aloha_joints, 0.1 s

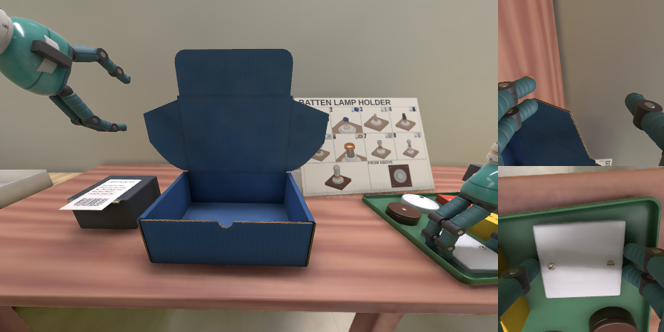R joints 67 79 -76 102 87 -69 -53, 429 -367 21, 0 0 -100, -2 100 0, 78, tips 0 -48 145, 12 47 147, -12 47 147. L joints 35 66 -14 126 -141 65 44, 547 278 250, 87 -15 -48, 47 -8 88, 84, tips 0 51 146, 12 -50 147, -12 -50 147. Torso joints 482. Base. Head 2 22. Camera 201 3 254, 93 3 -38, 4 -100 0
[0.615, 1.152, -0.243, 2.205, -2.456, 1.143, 0.776, 0.67, 0.000, 0.051, 0.146, 0.012, -0.050, 0.147, -0.012, -0.050, 0.147, 1.170, 1.383, -1.319, 1.784, 1.510, -1.206, -0.918, 0.62, 0.000, -0.048, 0.145, 0.012, 0.047, 0.147, -0.012, 0.047, 0.147, 0.482, 0.000, 0.000, 0.000, 0.036, 0.386]

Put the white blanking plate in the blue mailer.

[0.615, 1.152, -0.243, 2.205, -2.456, 1.143, 0.776, 0.67, 0.000, 0.051, 0.146, 0.012, -0.050, 0.147, -0.012, -0.050, 0.147, 1.170, 1.383, -1.319, 1.784, 1.510, -1.206, -0.918, 0.49, 0.000, -0.038, 0.145, 0.012, 0.041, 0.147, -0.012, 0.041, 0.147, 0.482, 0.000, 0.000, 0.000, 0.036, 0.386]
